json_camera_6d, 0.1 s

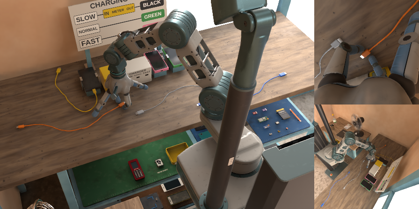R -147 -7 1504, 0 68 73, -61 -58 54, 26, tips 0 -23 158, 124 0 138, 0 23 157, -124 0 138. Base. Camera 1123, 0 -68 -74
{"arm": {"position": [-0.147, -0.007, 1.504], "rotation": [-0.793, 0.448, -0.413, -0.609, -0.583, 0.538], "gripper": 0.026, "thumb": [0.000, -0.023, 0.158], "index": [0.124, 0.000, 0.138], "middle": [0.000, 0.023, 0.157], "ring": [-0.124, 0.000, 0.138]}, "base": [0.000, 0.000, 0.000]}

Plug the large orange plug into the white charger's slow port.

{"arm": {"position": [-0.147, -0.006, 1.505], "rotation": [-0.794, 0.447, -0.412, -0.608, -0.583, 0.538], "gripper": 0.025, "thumb": [0.000, -0.020, 0.158], "index": [0.124, 0.000, 0.138], "middle": [0.000, 0.020, 0.157], "ring": [-0.124, 0.000, 0.138]}, "base": [0.000, 0.000, 0.000]}
